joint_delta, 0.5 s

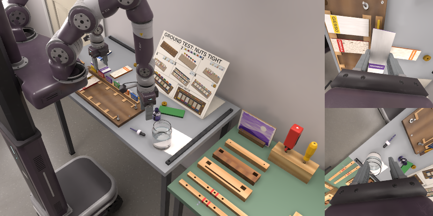R joints 51 37 9 131 0 3 -25, 241 -409 1001, 0 0 -100, 42 91 0, 55. L joints -15 35 48 88 -2 9 -78, 380 101 914, 0 1 -100, 100 -9 0, 49. Torso joints 859. Base. Camera -353 -1056 1828, 54 50 -68, 70 -72 2

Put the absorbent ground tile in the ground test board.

R500496499502502503498500 L404471535557503439158490 T498 B500500500
